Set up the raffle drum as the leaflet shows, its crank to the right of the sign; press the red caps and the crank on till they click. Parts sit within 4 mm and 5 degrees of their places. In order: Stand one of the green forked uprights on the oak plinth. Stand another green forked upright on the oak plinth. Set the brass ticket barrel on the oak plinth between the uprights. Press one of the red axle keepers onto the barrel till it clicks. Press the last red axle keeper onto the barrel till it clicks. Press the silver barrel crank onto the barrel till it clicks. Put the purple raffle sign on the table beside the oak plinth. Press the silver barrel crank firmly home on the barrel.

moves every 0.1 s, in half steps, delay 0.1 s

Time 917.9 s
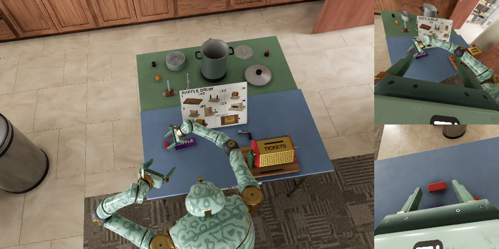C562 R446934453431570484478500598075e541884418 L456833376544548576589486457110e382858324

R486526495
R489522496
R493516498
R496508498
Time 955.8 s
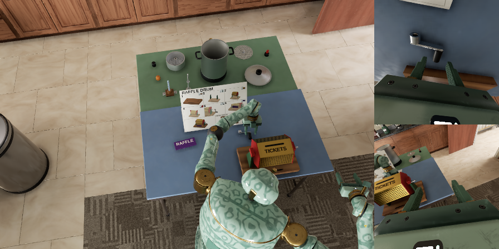C562 R678863372507542590600500492072e668870257 L582933465502594466600500504049e521884442

hold
hold
L500518493499500498500
L500536487497502500500
L500540490
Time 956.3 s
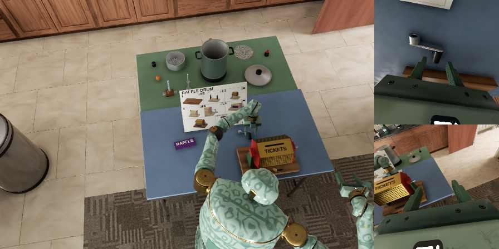C562 R678863372507542590600500492072e668870257 L582935464502594465600499504049e521886442

L500530493
L499516496
hold
hold
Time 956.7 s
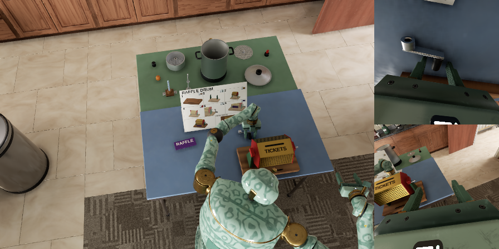C562 R678863372507542590600500492072e668870257 L582941463502594465600500504049e521889441

L499500498499500498460
L499500498499500498460
L499498498500500500466
L500498500
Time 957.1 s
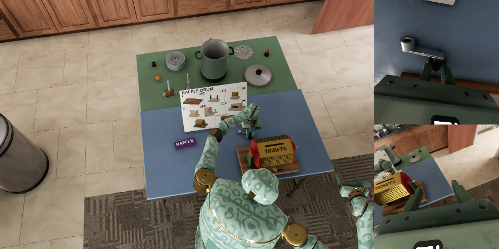C562 R678863372507542590600500492072e668870257 L582941463502593464600499504021e521889441

L500496500
L500480500
L499460498
L499446498
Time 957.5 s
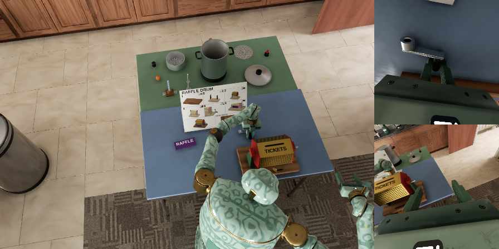C562 R678863372507542590600500492072e668870257 L582937463502593464600499504021e521887442

L500444500
L500462500
hold
hold
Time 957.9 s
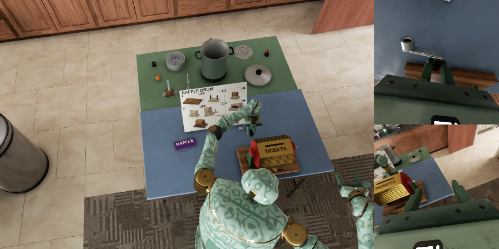C562 R678863372507542590600500492072e668870257 L582929463502593464600499504021e520882443

hold
R484496512502492493476 L500488497498490501500
R467492527508482487500 L500476497495478504500
R452490540509476481500 L502466499492470506500
